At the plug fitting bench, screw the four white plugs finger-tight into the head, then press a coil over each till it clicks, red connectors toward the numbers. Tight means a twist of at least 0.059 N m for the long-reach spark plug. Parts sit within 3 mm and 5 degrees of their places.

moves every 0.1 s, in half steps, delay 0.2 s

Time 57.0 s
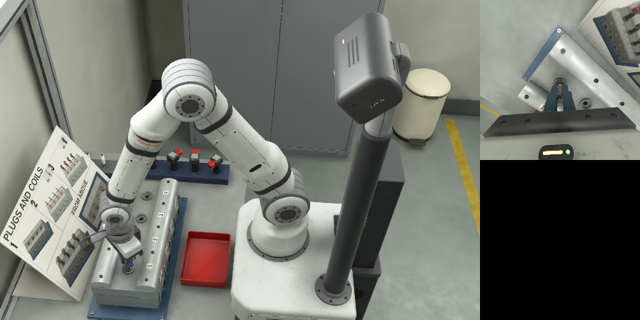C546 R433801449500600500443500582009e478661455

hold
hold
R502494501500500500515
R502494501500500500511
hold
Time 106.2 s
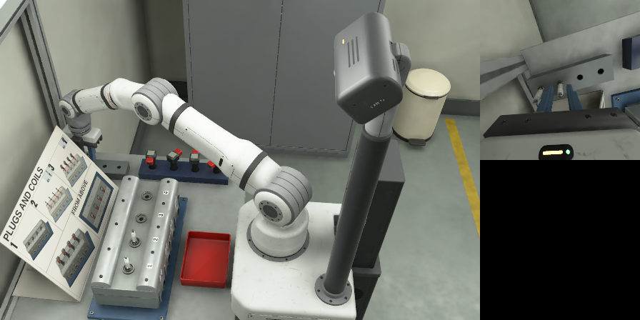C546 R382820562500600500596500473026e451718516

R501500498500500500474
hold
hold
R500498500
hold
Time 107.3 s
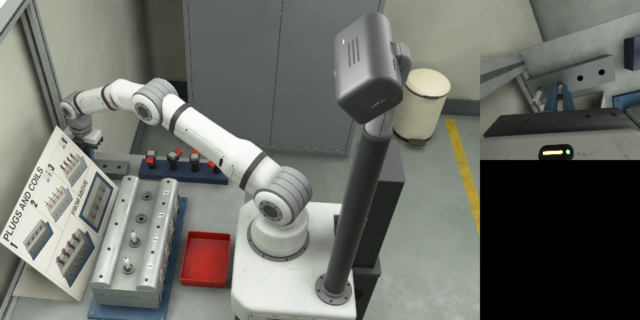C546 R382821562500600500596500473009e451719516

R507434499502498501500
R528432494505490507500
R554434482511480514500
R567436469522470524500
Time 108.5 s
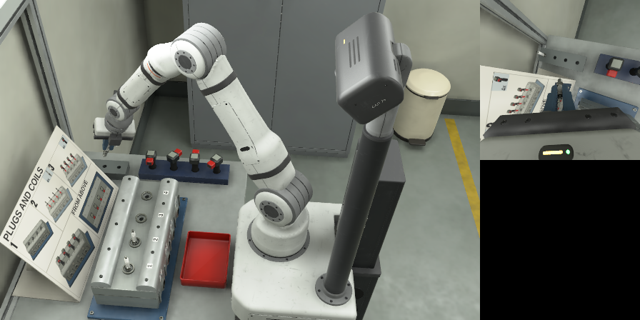C546 R408785539465591522590527533009e482664493

R570500367493442461500
R573512371486446453500
R571522379484454452500
R564526398486464462500
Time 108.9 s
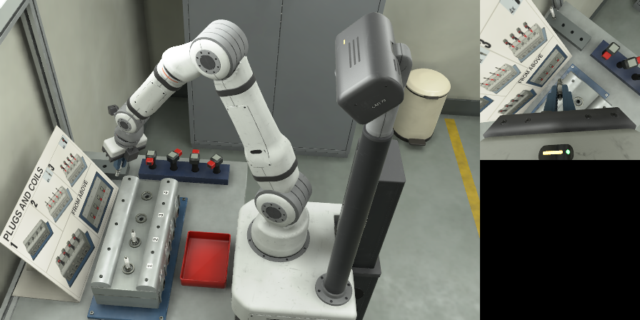C546 R421781514474596513572510568009e492655481

R546528425492476476500
R529526454495486488500
R513516478
R504506493
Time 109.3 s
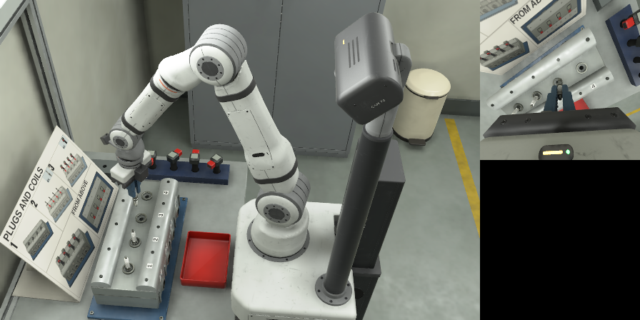C546 R434785494497600501553500585009e492655475

R500502500
hold
hold
hold
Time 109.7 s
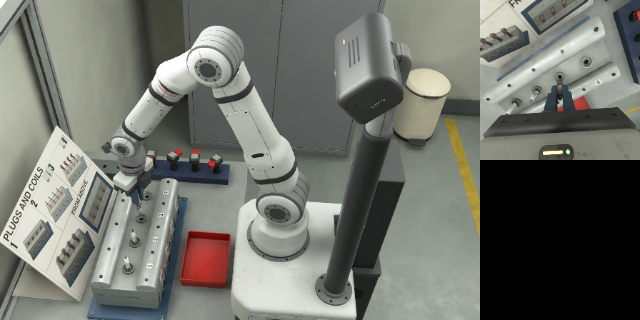C546 R436788491499600500551500586009e490655475

R501516498501498498500
R501532498501496498500
R499536497500496500500
R500530500
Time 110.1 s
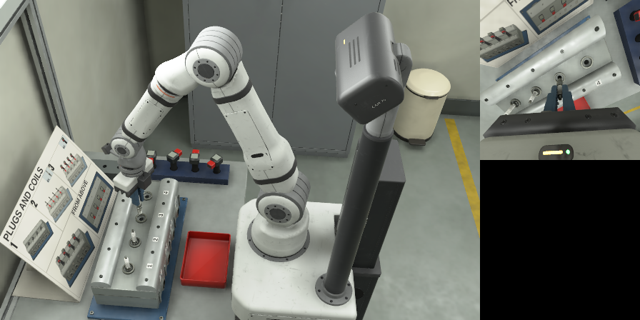C546 R436790491500600500550500586009e489656475

R500526500
R500528500
R497526501
R499524502
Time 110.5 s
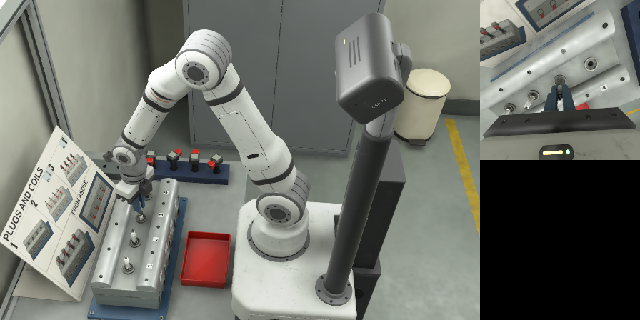C546 R436796491500600500549500587009e484658476

R499514502
hold
hold
R497506501500546500500
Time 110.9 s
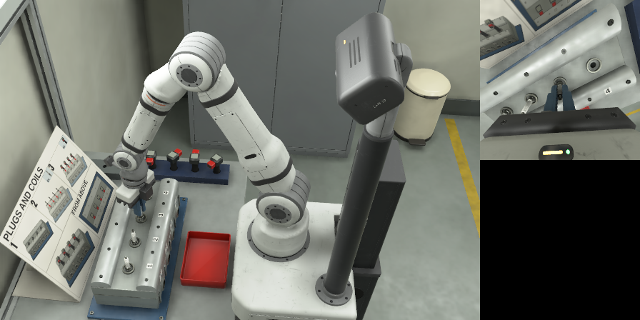C546 R436799491500600500549500587009e481660477

R497506501500592500500
R497506501500618500500
R497506501499620502500
R497506501499620502500
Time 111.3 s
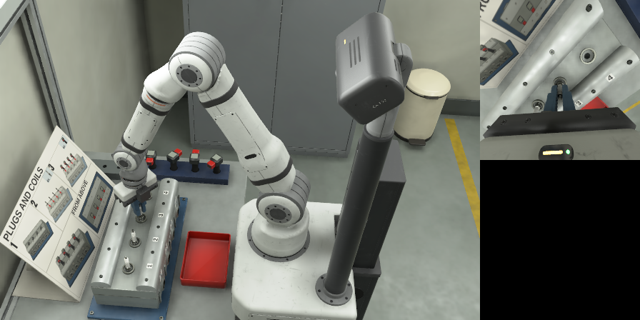C546 R436799491500600500579500561009e481660477

R497506501500622500500
R497506501500622500500
R497506501499620502500
R497506501499620502500
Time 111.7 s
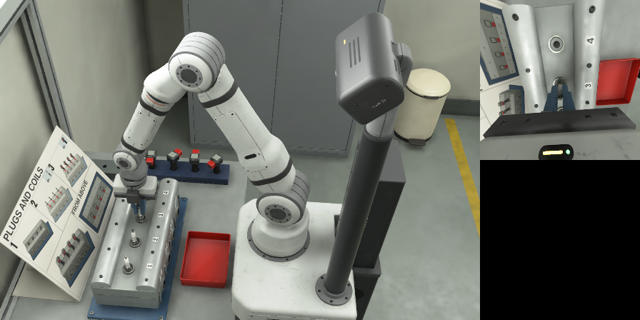C546 R436799491500600500598500483009e481660477

R497506501499622502500
R497506501499622502500
R497506501499620502500
R497506501499620502500
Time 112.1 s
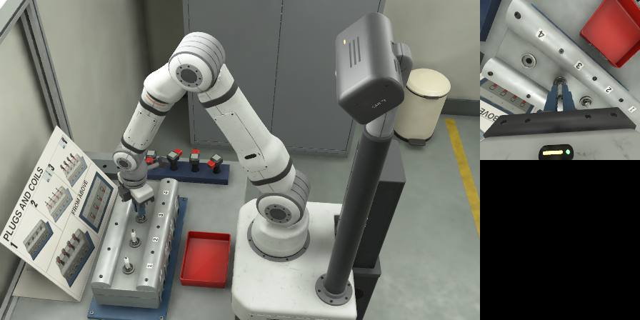C546 R436799491500600500553500415009e481660477

R497506501499622502500
R497506501499622502500
R497506501501620503500
R497506501501620503500
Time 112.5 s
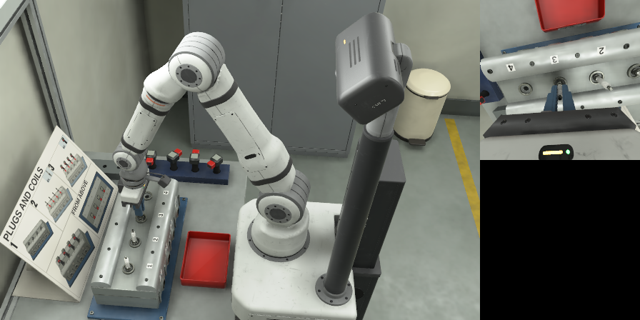C546 R436799491500600500473500404009e481661477

R497506501499622502500
R497506501499622502500
R497506501500620500500
R497506501500620500500
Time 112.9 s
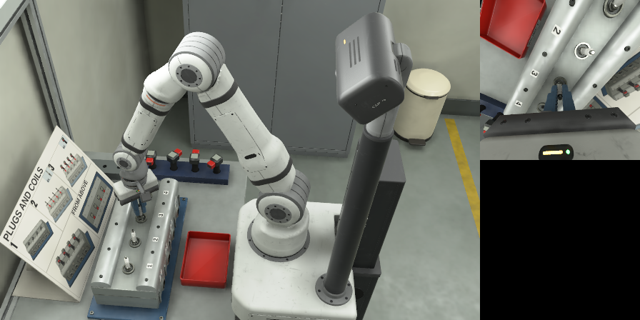C546 R436799491500600500411500455009e481661477

R497506501499622502500
R497506501499622502500
R497506501499620502500
R497506501499620502500
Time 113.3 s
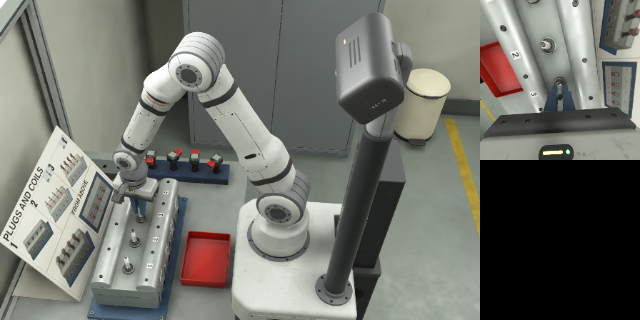C546 R436800491500600500407500536009e481661477

R497506501499622502500
R497506501499622502500
R497506501500614500514
R498504499500574500508
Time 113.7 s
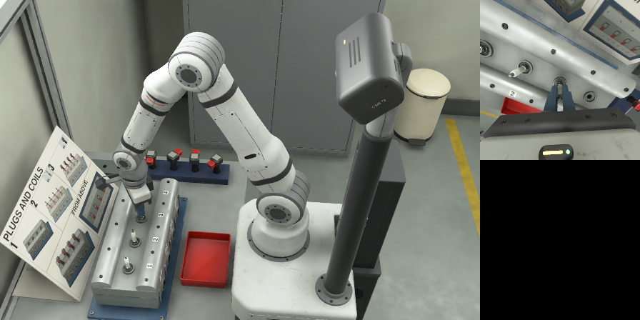C546 R436800491501600500463500593009e481661477

R500502500501522503500
R500500500501458503500
R501498498500412500500
R500498500500386500500
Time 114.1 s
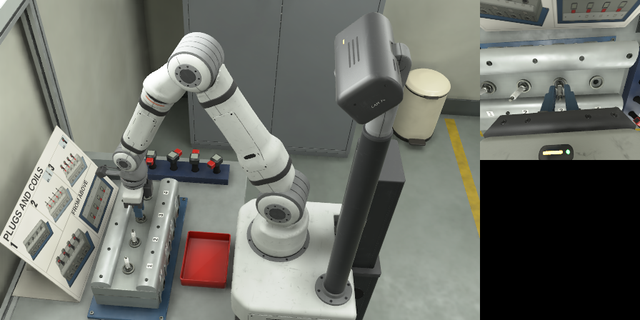C546 R436800491500600500501500600017e480661477

R500500500500382500500
R500500500500380500500
R500500500501380498500
R500500500501380498500
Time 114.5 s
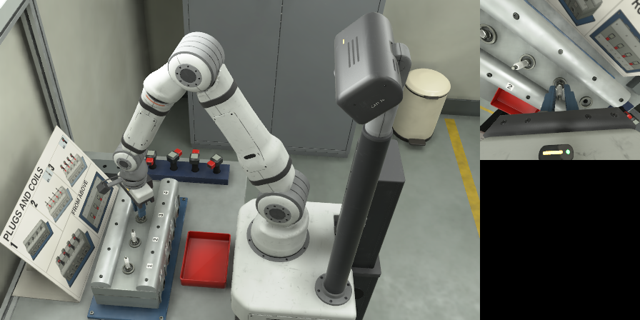C546 R436800491500600500431500572017e481660477

R500500500500382500500
R502500501500382500500
R502500501500380500500
R500500500500380500500
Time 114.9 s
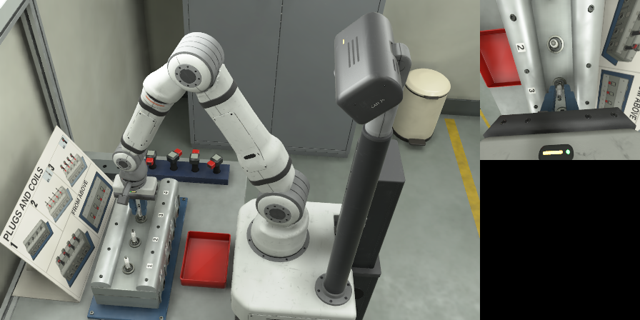C546 R436800491500600500400500498017e481661477

R500500500500380500500
R500500500500382500500
R500500500500382500500
R500500500502380501500
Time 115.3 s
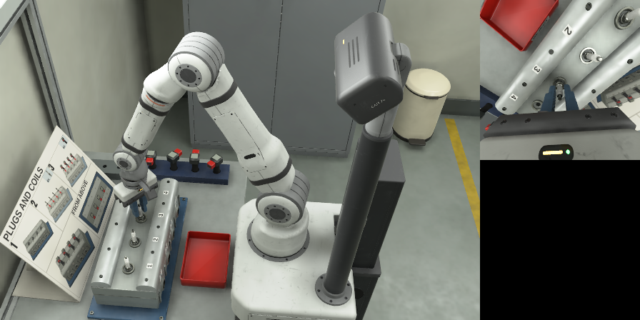C546 R436800491500600500435500424017e481661477

R500498500502380501500
R501498498501380498500
R500500500501382498500
R500502500500380500500
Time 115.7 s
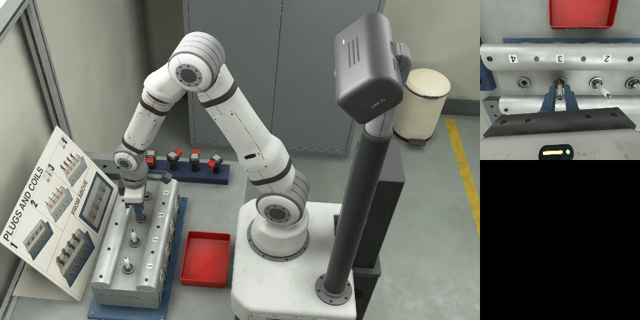C546 R436800491500600500512500401017e481660477

R500500500500380500500
R500498500500380500500
R500498500502382501500
R500500500502382501500
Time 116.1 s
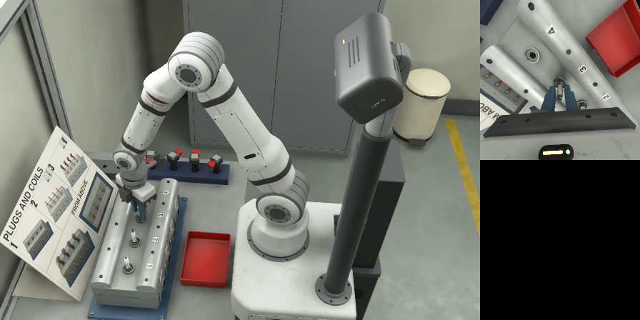C546 R436800491500600500581500442017e481661477

R502500501500380500500
R500500500500380500500
R500500500500388500483
R500500500500426500500
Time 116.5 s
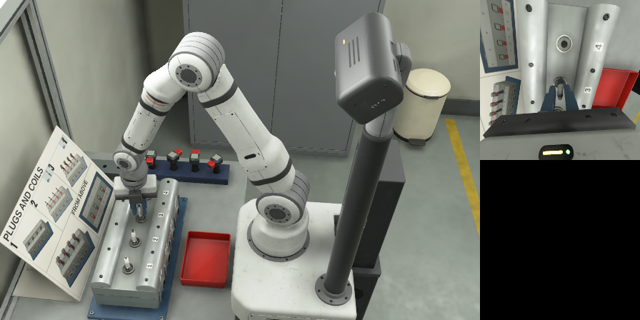C546 R436800491500600500598500521017e481660477

R500500500500468500500
hold
hold
hold
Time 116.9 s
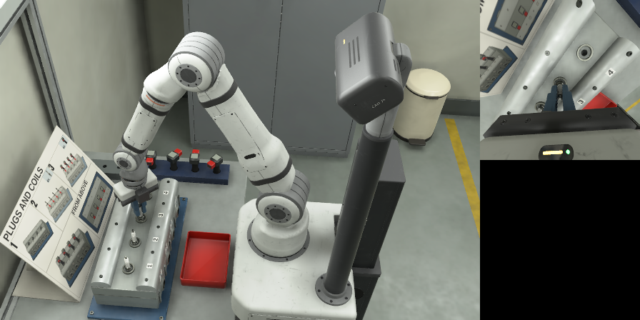C546 R436800491500600500580500561009e481661477

hold
R500500500500546500500
R500500500500592500500
R500500500500618500500
R500500500500620500500
R500500500500620500500
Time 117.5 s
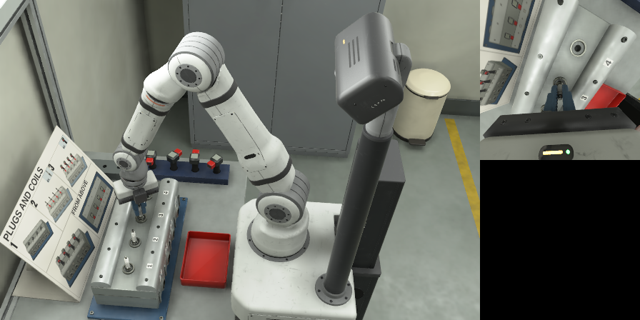C546 R436800491500600500594500534009e481661477

R500500500500620500500
R500500500500620500500
R500500500500620500500
R500500500499620502500
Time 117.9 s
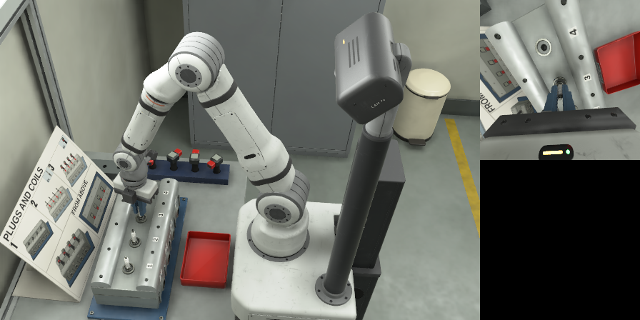C546 R436800491500600500588500453009e481661477

R500500500499620502500
R500500500499618502500
R500500500500618500500
R500500500500620500500
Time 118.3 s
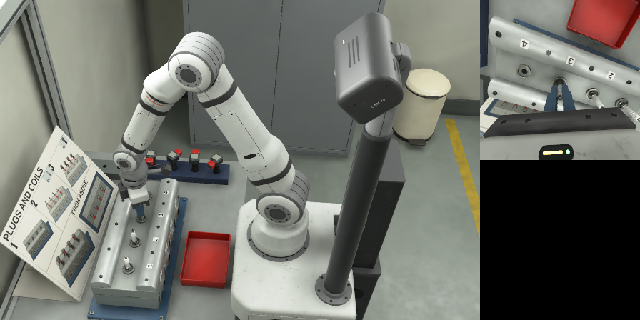C546 R436800491500600500525500403009e481661477

R500500500499620502500
R500500500499620502500
R500500500500620500500
R500500500500620500500
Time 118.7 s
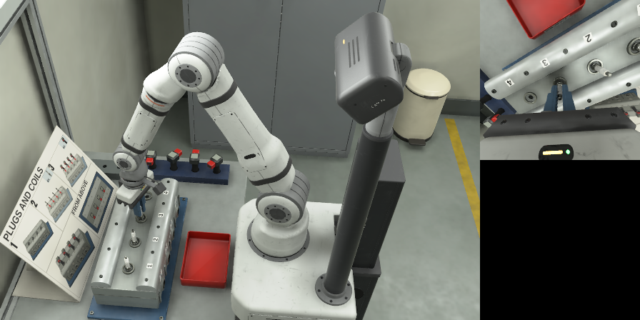C546 R436800491500600500445500416009e481661477

R500500500499620502500
R500500500499620502500
R498500499500620500500
R498500499500620500500
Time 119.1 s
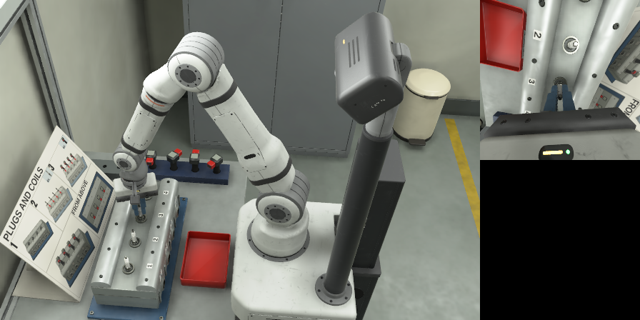C546 R436800491500600500401500484009e481661477

R498500499499620502500
R498500499499620502500
R498500499499618502500
R498500499499618502500
